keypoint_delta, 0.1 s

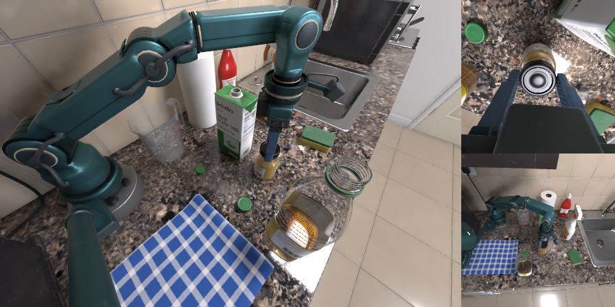R 94 297 263, 3 100 0, 22 -1 97, 49. Camera 1311, 0 77 64, 100 0 0

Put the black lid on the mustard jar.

R503506501500500510496500490
